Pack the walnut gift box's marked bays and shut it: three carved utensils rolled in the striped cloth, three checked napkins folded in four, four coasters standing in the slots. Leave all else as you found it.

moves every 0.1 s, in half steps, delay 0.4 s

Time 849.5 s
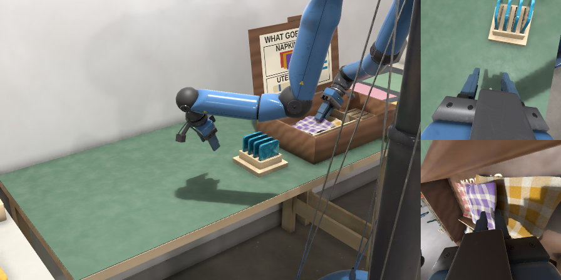C526 R617712741446574461561567543019e660626697 L504689639529584545561520423050e565635597

R510488507
R516482509
R523476513503500499500
R531470516509496492500
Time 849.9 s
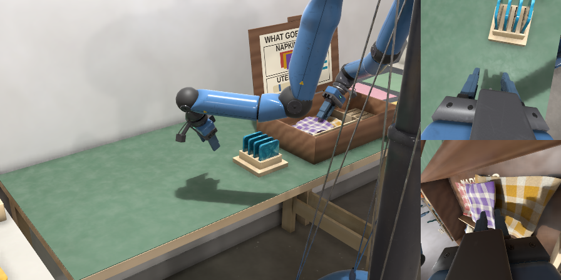C526 R619711743446574461561567543019e661626698 L504689639529584545561520423050e565635597

R536464518515494484500
R537460516521494479500
R534460513522492477500
R529460509521490479500
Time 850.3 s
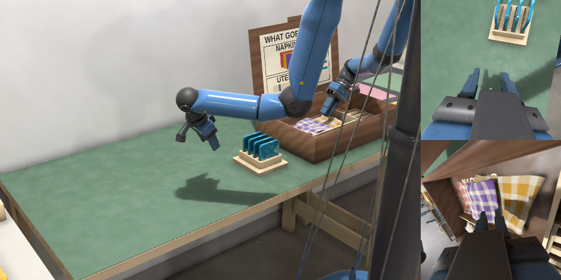C526 R624706746447576462561565544019e663627697 L504689639529584545561520423050e565635597

R525462508521488479500
R522468505519484481500
R516470503519482481500
R512470502519480481500
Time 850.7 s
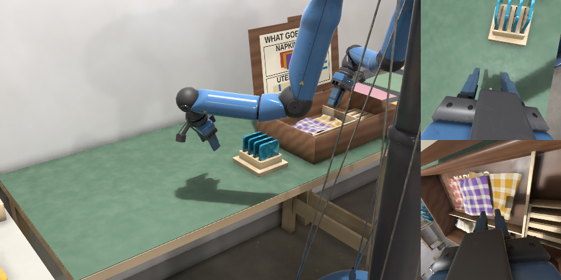C526 R632698749462588473567547557019e664631688 L504689639529584545561520423050e565635597

R510468501518480483500
R511472499517482484500
R509476499515486486500
R506484500509490490500
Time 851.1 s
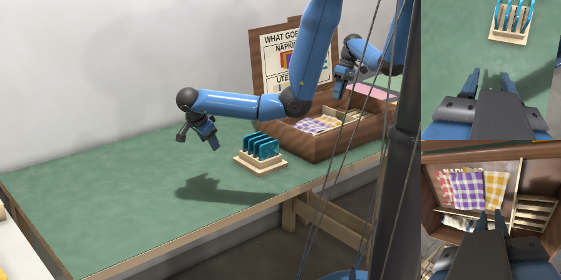C526 R636690750478596483565527571019e663633682 L504689639529584545561520423050e565635597

R504490501506494494500
hold
hold
hold
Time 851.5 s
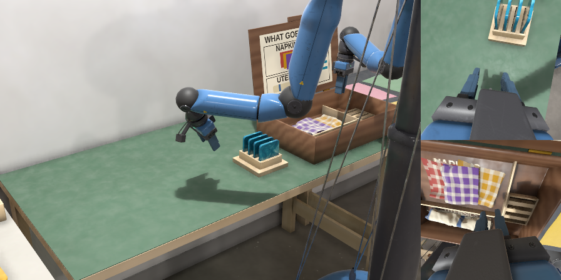C526 R638684750491599493558511581019e662634677 L504689639529584545561520423050e565635597

R492498493500496500500
R480498483502490501500
R463498470502484501500
R446500458502478501500
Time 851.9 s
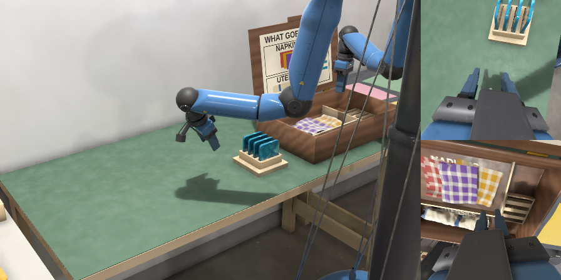C526 R638684750493600495557508582019e662634676 L504689639529584545561520423050e565635597

R432498448503472499500
R425498439503468499500
R421498438503466499500
R421500438500466500500
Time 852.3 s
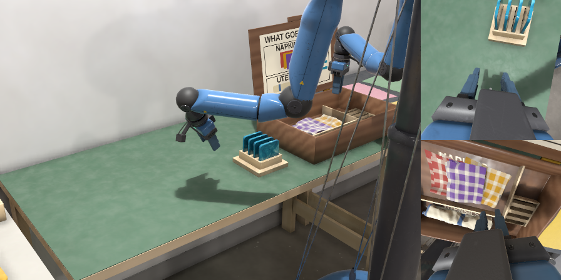C526 R632683745494600495549507587019e662635673 L504689639529584545561520423050e565635597

R421498438500468500500
R421498438502468501500
R421498438502466501500
R419498437502466501500
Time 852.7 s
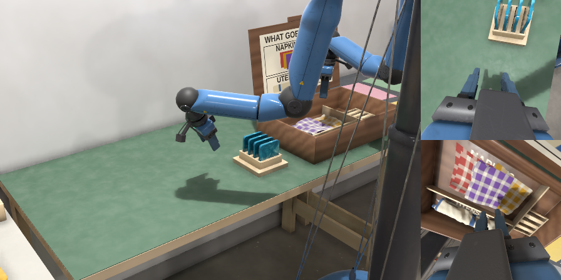C526 R615683732496600496526504596019e660636668 L504689639529584545561520423050e565635597

R419498437502466501500
R419498437502466501500
R421498438500468500500
R421498438500468500500
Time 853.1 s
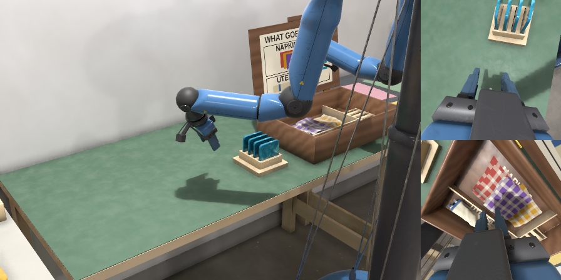C526 R598683719498600497501503600019e657635666 L504689639529584545561520423050e565635597

R421500438502466501500
R421502438503468499500
R421506438502474501500
R421512436499478502500
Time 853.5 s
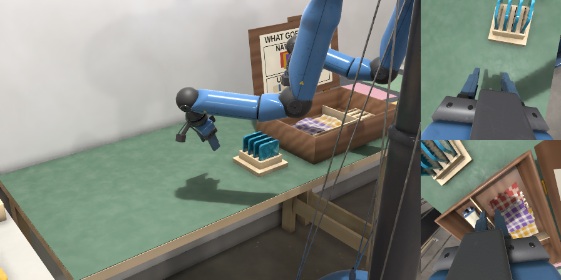C526 R580683705499600498476501597019e650634666 L504689639529584545561520423050e565635597

R423516437498482499500
R425518437500484500500
R432518443499486502500
R442516451499488502500
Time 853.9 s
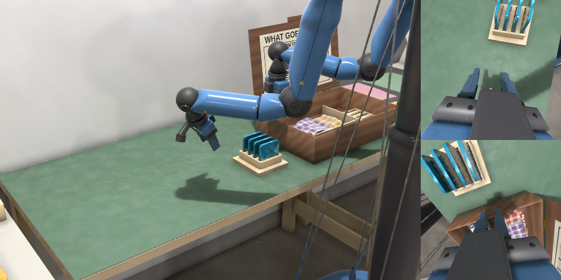C526 R562684691500600500455500589019e639632666 L504689639529584545561520423050e565635597

R460510467499492502500
R477506480499496502500
R490502491
hold
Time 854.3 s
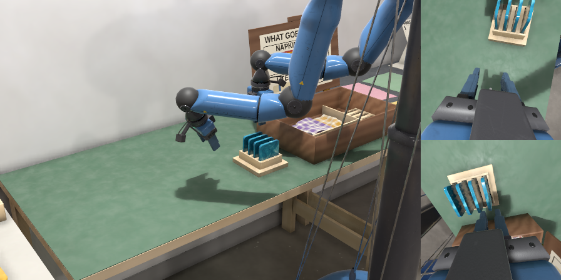C526 R546688678500600500445500583019e626626664 L504689639529584545561520423050e565635597

hold
hold
hold
hold
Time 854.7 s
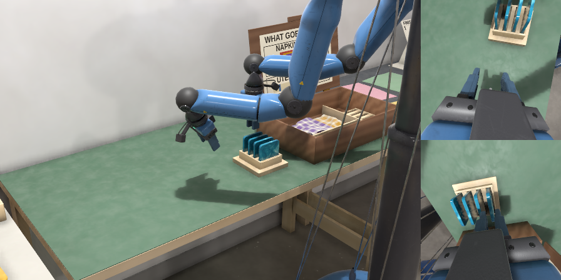C526 R542689674500600500442500582019e621623662 L504689639529584545561520423050e565635597

R500502500
R500506500
R500512500500498500500
R500518500
R500522500
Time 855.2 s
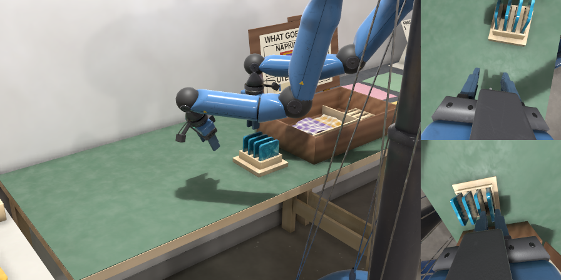C526 R542689674500600500442500582019e621624662 L504689639529584545561520423050e565635597

R502524501
R500526500
R500526500
R500522500
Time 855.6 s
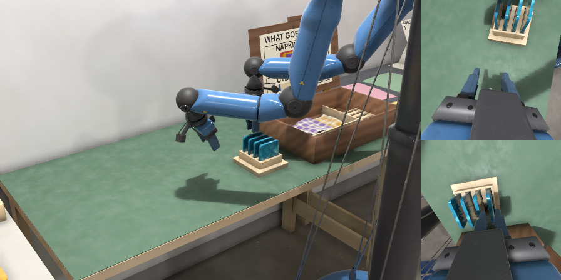C526 R542693674500600500442500581019e620623663 L504689639529584545561520423050e565635597

R500518500
R500514500
R500508500
R502504501
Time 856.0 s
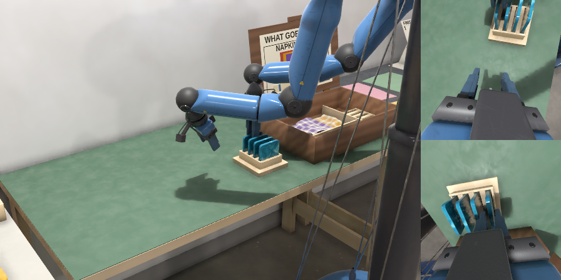C526 R542699674500600500442500581019e619623663 L504689639529584545561520423050e565635597

hold
hold
hold
R500500500500500500493
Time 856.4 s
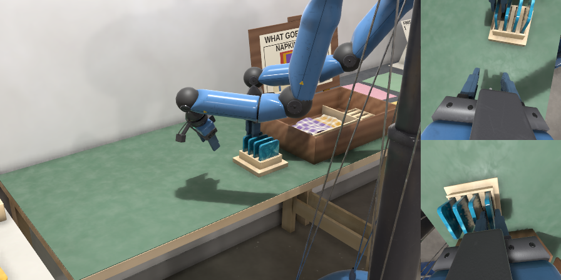C526 R542701674500600500442500581019e618622663 L504689639529584545561520423050e565635597

hold
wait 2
R500498500500500500496
hold
R500498500500500500497
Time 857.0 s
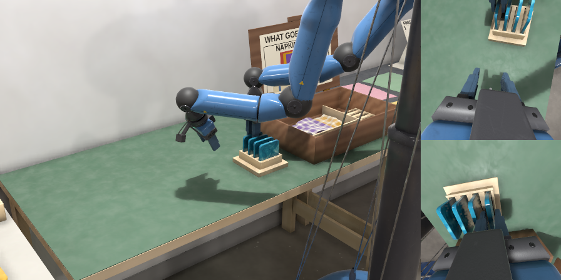C526 R542701674500600500442500581017e619622663 L504689639529584545561520423050e565635597

hold
hold
hold
hold
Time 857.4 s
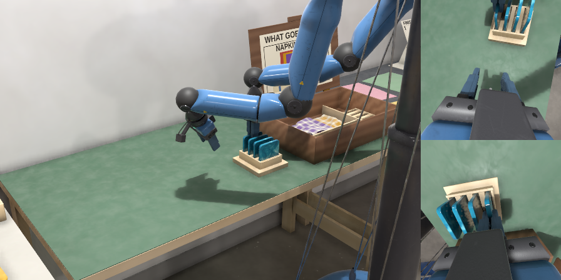C526 R542701674500600500442500581008e619622663 L504689639529584545561520423050e565635597

hold
R501490498
R500480500
R504464501
R507446504
R515436513
R526436523
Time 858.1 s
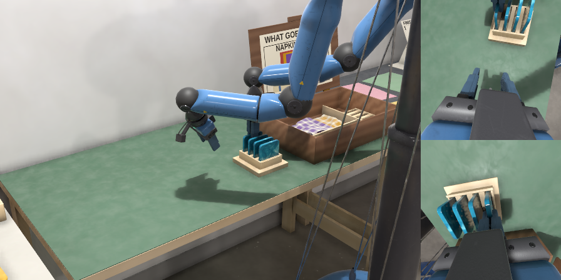C526 R542700674500600500442500581008e619622663 L504689639529584545561520423050e565635597

R535436530
R540438533
R543446538
R548458542
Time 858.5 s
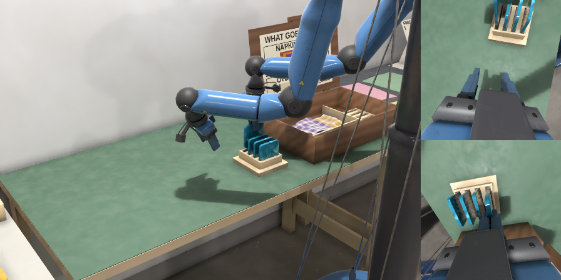C526 R543690675500600500442500581008e623624663 L504689639529584545561520423050e565635597

R555476546
R560492550
R561498552
R561500552
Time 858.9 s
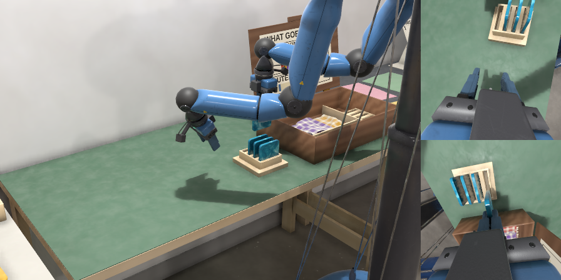C526 R552676683499600500442500581008e630628665 L504689639529584545561520423050e565635597

R563500553
R564500551
R562500550
R561500552
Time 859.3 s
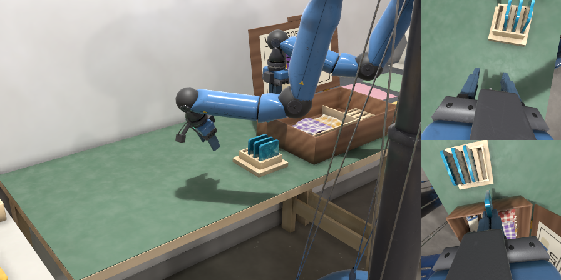C526 R565673693500600500442500581008e638631666 L504689639529584545561520423050e565635597

R561502552
R564506551
R562508550
R562510550
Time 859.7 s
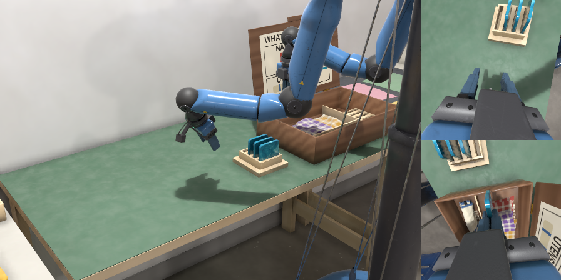C526 R579673705500600500442500581008e647633667 L504689639529584545561520423050e565635597

R562508550
R564510549
R562510549
R562508550
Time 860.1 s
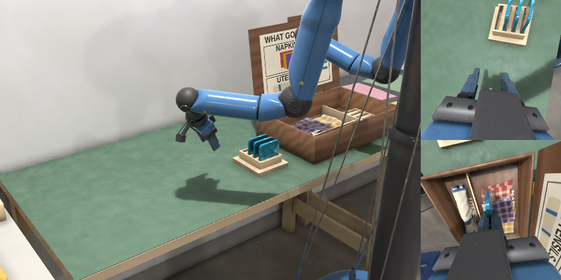C526 R593675716500600499442500581008e653635667 L504689639529584545561520423050e565635597

R562508550
R562510550
R562510550
R564508551
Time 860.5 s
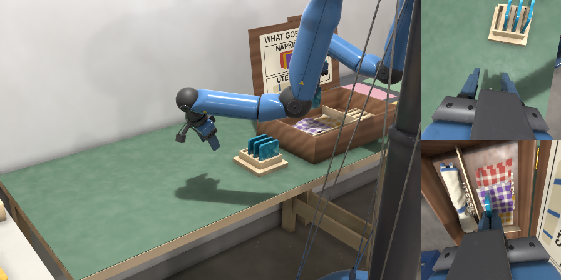C526 R607677727499600500442500581008e657635668 L504689639529584545561520423050e565635597

R564508551
R562510550
R562510550
R562508550
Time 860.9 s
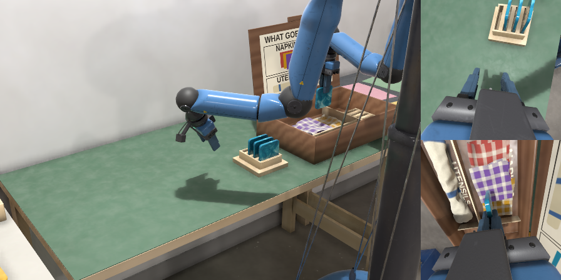C526 R621679738500600499442500581008e659635670 L504689639529584545561520423050e565635597

R562510549
R562510549
R563514547
R559518545
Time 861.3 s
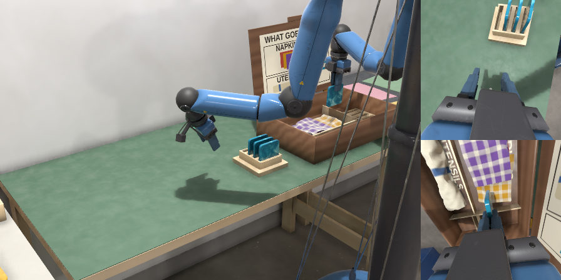C526 R635682750500600500442500581008e661634675 L504689639529584545561520423050e565635597

R544528533
R527532521
R514528510
R505520504
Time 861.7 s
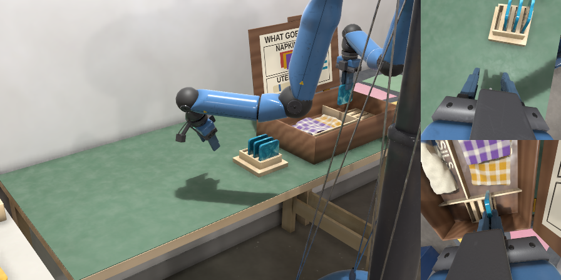C526 R649684761500600500442500581008e663633682 L504689639529584545561520423050e565635597

R501510498
hold
hold
hold
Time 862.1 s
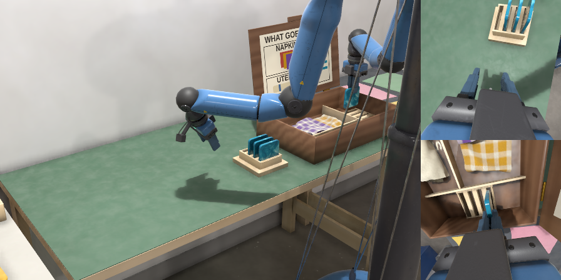C526 R656691766500600500442500581008e664631687 L504689639529584545561520423050e565635597

R502502501
R502508501
R502510501
R501512498
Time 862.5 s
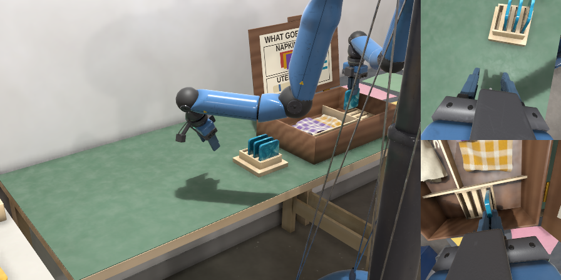C526 R656692766500600500442500581008e664631686 L504689639529584545561520423050e565635597

R501512498
R500514500
R500516500
R500516500
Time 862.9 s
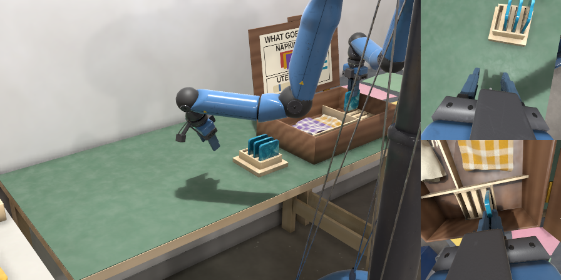C526 R656694766500600500442500581008e664631687 L504689639529584545561520423050e565635597

R501516498
R501516498
R501516498
R501514498
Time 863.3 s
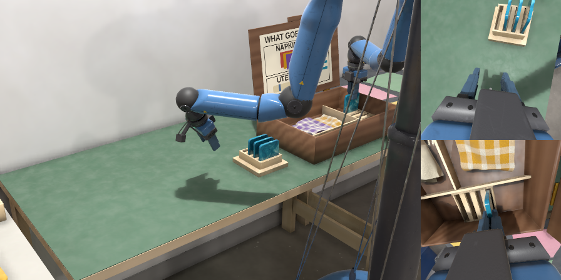C526 R656698766500600500442500581008e664631687 L504689639529584545561520423050e565635597

R502510501
R502506501
hold
R501500498
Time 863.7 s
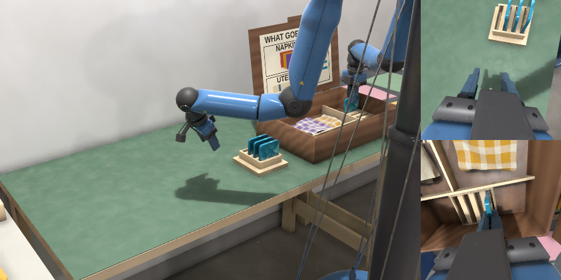C526 R656702766500600500442500581008e664631687 L504689639529584545561520423050e565635597

hold
hold
R501502498
R501504498
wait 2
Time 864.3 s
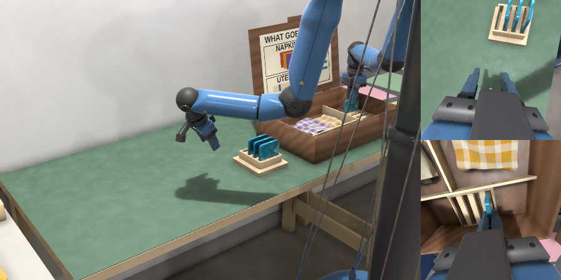C526 R656703766500600500442500581008e664631687 L504689639529584545561520423050e565635597

R500500500500502500509
hold
hold
hold
hold
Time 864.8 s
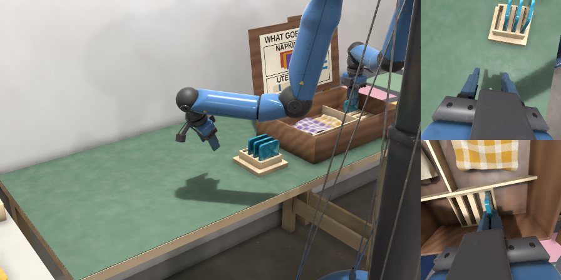C526 R656703766500600500442500581008e664631687 L504689639529584545561520423050e565635597

R500500500
hold
hold
R500494500
